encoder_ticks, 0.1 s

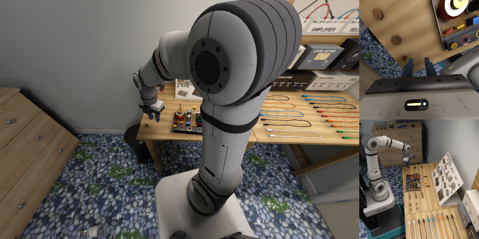R joints -24 5 121 0 54 63, 421 160 79, -1 0 -100, -63 -77 1, 30. Torso joints 305. Base. Head -14 50. Camera -2 132 552, 62 -15 -77, -24 -97 0
1776,2109,3422,2049,2665,2767,30,305,0,0,2048,1890,2618

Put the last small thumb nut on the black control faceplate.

1733,2171,3374,2054,2647,2807,30,305,0,0,2048,1890,2618
